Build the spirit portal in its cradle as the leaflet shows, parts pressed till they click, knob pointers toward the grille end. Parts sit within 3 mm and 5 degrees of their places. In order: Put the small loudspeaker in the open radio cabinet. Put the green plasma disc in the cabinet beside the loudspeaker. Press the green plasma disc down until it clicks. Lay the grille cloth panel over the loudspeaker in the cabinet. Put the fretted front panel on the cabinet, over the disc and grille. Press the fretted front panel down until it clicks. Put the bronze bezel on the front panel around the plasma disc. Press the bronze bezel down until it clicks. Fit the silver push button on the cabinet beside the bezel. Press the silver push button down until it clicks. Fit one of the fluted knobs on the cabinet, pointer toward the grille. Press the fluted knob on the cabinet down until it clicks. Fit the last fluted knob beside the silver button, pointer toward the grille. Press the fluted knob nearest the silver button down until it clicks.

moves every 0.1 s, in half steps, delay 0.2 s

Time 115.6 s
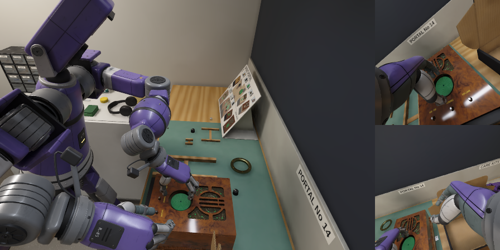C536 R489595307539571559583501444018t515524625i515569626m506544574r490540566e381595286 L497641355500600501400500506062t515492625i524414625m506414626r490460566e474592432

L502518498
hold
hold
hold
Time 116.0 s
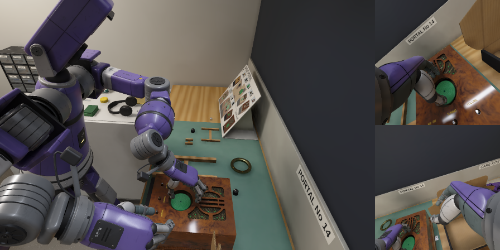C536 R488595307539571559583501444018t515524625i515569626m506544574r490540566e381595286 L501644355501600501400501506062t515492625i524415625m506414626r490460566e474593432

L500502500
L500508500
L500514500
L500514500
L498518500
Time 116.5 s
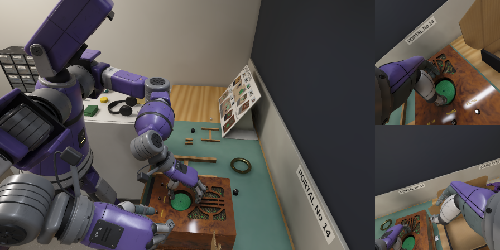C536 R488595307539571559583500444018t515524625i515569626m506544574r490540566e381595286 L501645355501600500400501506062t515492625i524415625m506414626r490460566e474594432

L498522502
L498528500
L498532500
L498534502
